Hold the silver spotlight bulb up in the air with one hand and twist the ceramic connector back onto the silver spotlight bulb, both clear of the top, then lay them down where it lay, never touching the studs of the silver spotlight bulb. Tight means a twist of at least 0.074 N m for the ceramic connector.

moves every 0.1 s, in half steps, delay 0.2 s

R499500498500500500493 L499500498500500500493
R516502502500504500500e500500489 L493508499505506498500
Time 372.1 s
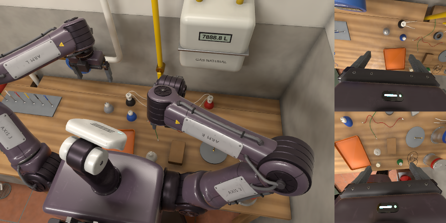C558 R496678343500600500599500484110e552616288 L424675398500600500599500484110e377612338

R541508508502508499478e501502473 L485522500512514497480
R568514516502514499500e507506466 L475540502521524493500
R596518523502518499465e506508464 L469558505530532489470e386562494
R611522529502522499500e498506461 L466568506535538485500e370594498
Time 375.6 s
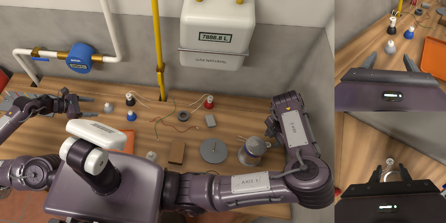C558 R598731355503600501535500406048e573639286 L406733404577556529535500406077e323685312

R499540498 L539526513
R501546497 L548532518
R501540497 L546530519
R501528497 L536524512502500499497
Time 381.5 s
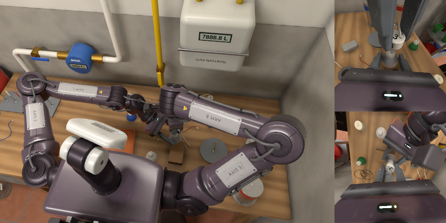C558 R497703356496600499486500599026e556621304 L500722355572556459451500413048e376663378

hold
hold
hold
R502512499
R506524499503500501500
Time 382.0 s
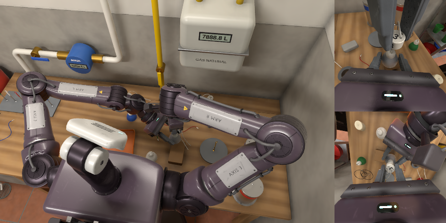C558 R497703356496600499486500599026e556621304 L500722355572556459451500413048e375663378

R506526499
R504522498
R501512497
hold
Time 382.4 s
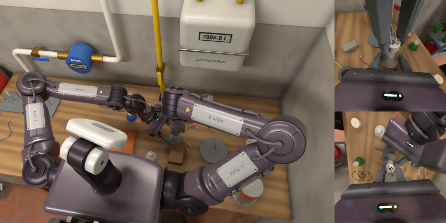C558 R498708357496600500486499599026e557622305 L500722355572556459451500413048e375663378

hold
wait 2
R499502498501498502500
R497504499499496503500
R499504498
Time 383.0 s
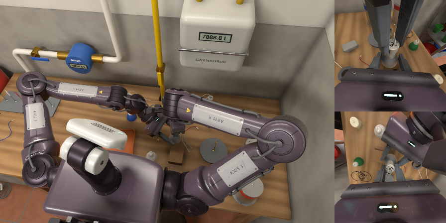C558 R498709357496600501486499599026e558623305 L500722355572556459451500413048e375663378

R499504498
R499506498
R499506498
R499506498
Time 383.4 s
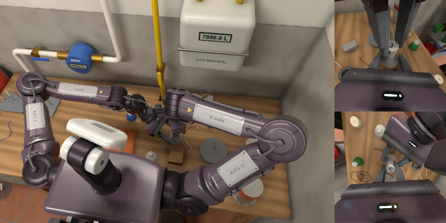C558 R498710357494600500485499599026e558623306 L500722355572556459451500413048e375663378

R499506498
hold
hold
hold
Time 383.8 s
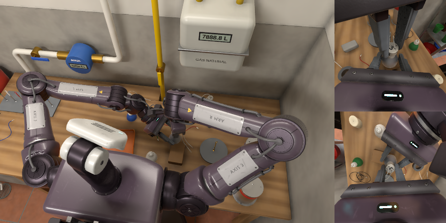C558 R498712357494600500485499599026e558624307 L500722356572556459451500413048e376663378

hold
R499500498502516499500
R499500498502532499500
R499500498500536500500
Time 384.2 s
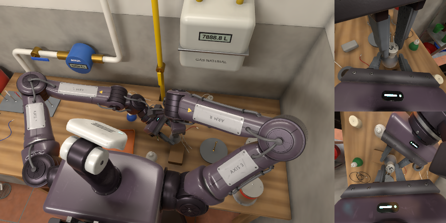C558 R498712357494600500486499599026e558624306 L500722355572556459451500413048e376663378

R497500499500536500500
R497500499500538500500
R499500498500538500500
R499500498500536500500 L499498498
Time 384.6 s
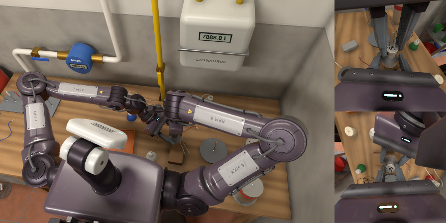C558 R498712357495600501514499599026e559624307 L500722355572556459451500413048e376663378

R499500498500536500500e504508509
R497500497500536500500
R498500496500536500500
R498500496500536500500
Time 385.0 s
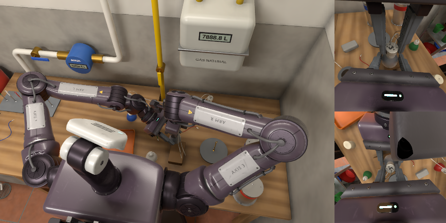C558 R498712357495600503541500591026e560626307 L500722355572556459451500413048e376663378

R499500498500536500500
R499500498500536500500
R497500499500536500500
R497500497500530500500
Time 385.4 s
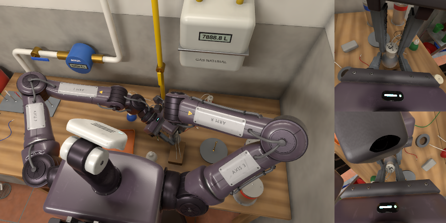C558 R498712356496600504562500578026e560626307 L500722355572556459450500413048e376663378

R498500496500524500500
R498500496500522500500
R499500498500518500500
R499494498500510500500
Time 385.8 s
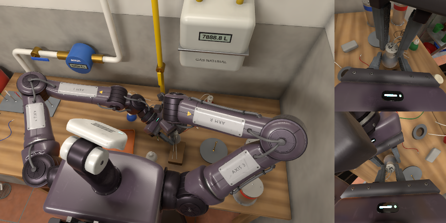C558 R498712356497600505580500560026e560626308 L500722355572556459450500413048e376663378

R499490498
R497492497500502500500
R497494497
hold
